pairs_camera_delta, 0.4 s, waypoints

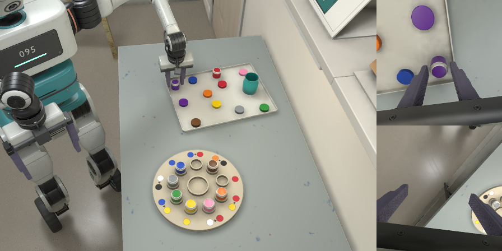R -356 90 967, -1 63 78, 79 -48 39, 128. L -55 -181 1545, -5 46 89, -97 18 -15, 46. Camera 1123, 1 -63 -78

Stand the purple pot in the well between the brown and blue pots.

R: position x=+0 y=+0 z=+0 rotation rx=+0.0 ry=+0.1 rz=+0.1 | L: position x=+0 y=+1 z=+1 grip=-16
